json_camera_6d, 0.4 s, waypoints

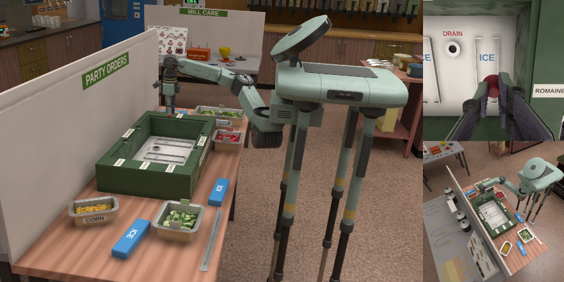R -207 -149 1932, -5 91 40, 16 -39 91, 13. Base. Camera 829, 5 -92 -40
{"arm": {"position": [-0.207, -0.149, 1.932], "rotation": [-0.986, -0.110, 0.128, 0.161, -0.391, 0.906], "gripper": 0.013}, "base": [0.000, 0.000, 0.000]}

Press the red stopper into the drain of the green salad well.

{"arm": {"position": [-0.253, -0.083, 1.876], "rotation": [-0.986, -0.113, 0.124, 0.158, -0.388, 0.908], "gripper": 0.000}, "base": [0.000, 0.000, 0.000]}
